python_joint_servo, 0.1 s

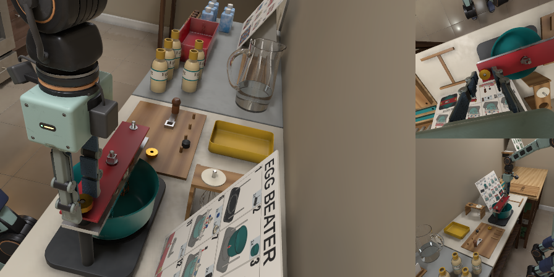R joints 22 23 8 100 -4 58 -8, 498 -131 1000, 1 -1 -100, 8 100 -1, 41. Torso joints 342. Base. Camera 672 -449 1380, -3 81 -59, 98 15 15
arm.servo_j([0.377, 0.395, 0.135, 1.739, -0.067, 1.005, -0.137])
arm.gripper.move(0.041)
torso.move(0.342)
base.move(0.000, 0.000, 0.000)

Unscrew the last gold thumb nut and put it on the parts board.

arm.servo_j([0.301, 0.392, 0.037, 1.736, -0.021, 1.008, 0.310])
